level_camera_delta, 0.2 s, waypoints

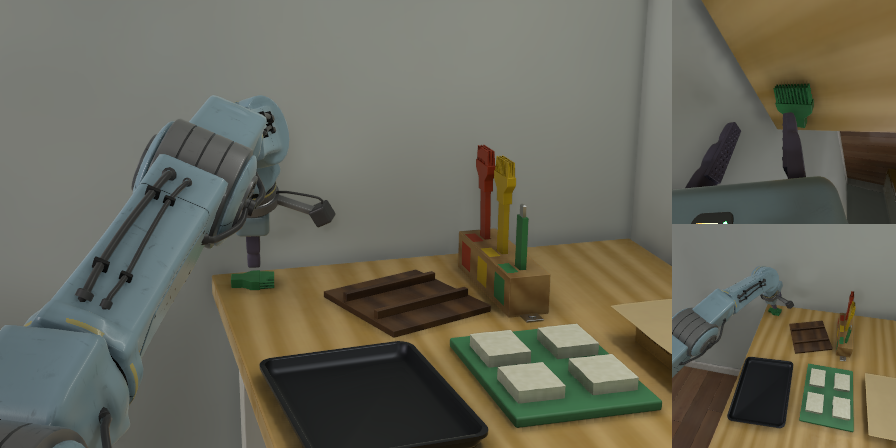R -112 487 1387, -3 93 37, 5 37 -93, 52. Camera 528, 0 31 95, 100 1 0

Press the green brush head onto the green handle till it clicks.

R501509501
